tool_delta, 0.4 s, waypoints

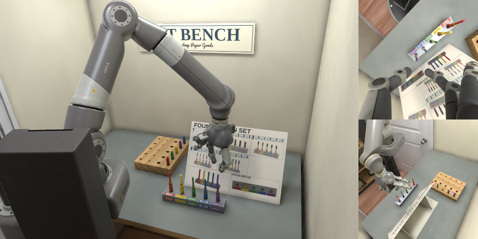R 106 647 886, -3 100 6, -43 -6 90, 33, tips 0 -29 176, 30 118 163, 0 27 178, -30 124 157. Base. Camera 875, -3 45 89, 100 6 0

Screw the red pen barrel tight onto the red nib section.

R562635545500500494501t500500500i500506494m500500500 B500500500
